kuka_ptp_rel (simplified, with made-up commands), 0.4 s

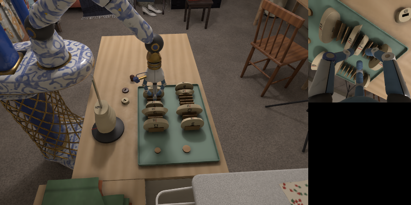R joints 26 45 12 96 -27 40 -86, 529 -189 110, -1 -15 -99, 3 99 -15, 32, tips 0 -24 146, 21 12 147, -21 12 146. Torso joints 589. Base. Camera 475 -846 803, 5 66 -75, 100 -8 0

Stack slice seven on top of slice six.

PTP_REL {A1 -0.30, A2 0.63, A3 -0.27, A4 0.08, A5 -0.27, A6 -0.69, A7 0.43}
GRIP(32.4)
